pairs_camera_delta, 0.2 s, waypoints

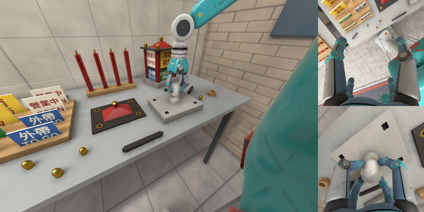R 75 -77 467, 0 81 58, -65 -44 62, 39, tips 0 -26 122, 28 0 122, 0 26 122, -25 0 122. L -318 -222 -95, 0 82 58, 71 -41 58, 126, tips 0 73 123, 73 0 123, 0 -73 123, -73 0 123. Base. Head -45 35. Camera 303, 0 -82 -57

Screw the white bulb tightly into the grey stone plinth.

R: position x=-1 y=-1 z=-1 rotation rx=+0.0 ry=+21.0 rz=+15.3 grip=-15 thumb thumb_x=+0 thumb_y=+11 thumb_z=-4 index index_x=-20 index_y=+0 index_z=-8 middle middle_x=+0 middle_y=-20 middle_z=-8 ring ring_x=+18 ring_y=+0 ring_z=-7 | L: position x=+0 y=+0 z=+0
